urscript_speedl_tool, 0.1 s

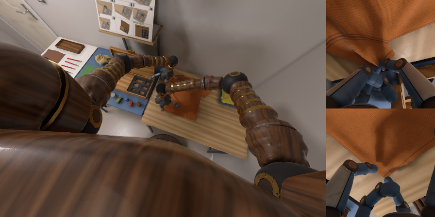R 7 929 389, 5 100 -2, -20 -1 -98, 31, tips 0 -24 176, 140 0 161, 0 27 179, 26 0 113. L 5 936 681, -26 96 8, 15 12 -98, 0, tips 0 8 177, -26 0 114, 0 -13 180, -140 0 160. Base. Head 18 69. Camera 972, 0 93 36, 100 0 0

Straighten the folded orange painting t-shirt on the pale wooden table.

speedl(in_tool([-0.006, 0.008, 0.048, 0.00, 0.00, 0.00]), a=5) # right
rq_move(214) # right
set_thumb([0.000, 0.000, 0.000]) # right
set_index([0.000, 0.000, 0.000]) # right
set_middle([0.000, 0.000, 0.000]) # right
set_ring([0.000, 0.000, 0.000]) # right
speedl(in_tool([0.000, 0.000, 0.000, 0.00, 0.00, 0.00]), a=5) # left
rq_move(255) # left
set_thumb([0.000, 0.000, 0.000]) # left
set_index([0.000, 0.000, 0.000]) # left
set_middle([0.000, 0.000, 0.000]) # left
set_ring([0.000, 0.000, 0.000]) # left
set_base([0.000, 0.000, 0.00])
set_head([0.00, 0.00])
